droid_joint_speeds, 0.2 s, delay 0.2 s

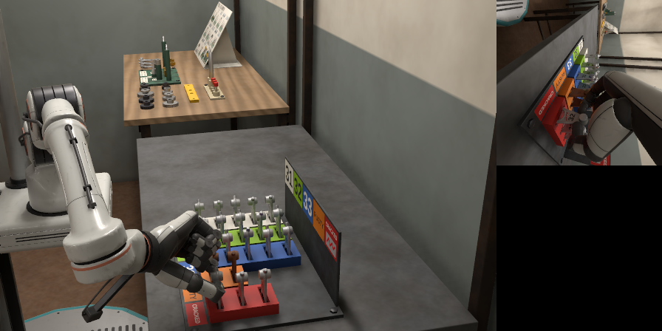R joints 78 57 52 -78 -134 45, 407 -571 69, 79 0 -62, 3 100 4, 8, tips 25 44 155, 25 84 157, 9 64 89, -14 61 80, -31 60 72. Torso joints 391. Base. Camera 290 -1461 665, 17 91 -38, 98 -20 -2

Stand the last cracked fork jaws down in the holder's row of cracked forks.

[0.00, 0.00, 0.00, 0.00, 0.00, 0.00, 1.00, 0.002, -0.018, 0.008, -0.002, 0.018, 0.010, 0.000, 0.000, 0.000, 0.000, 0.000, 0.000, 0.000, 0.000, 0.000, 0.000, 0.000, 0.000, 0.00]
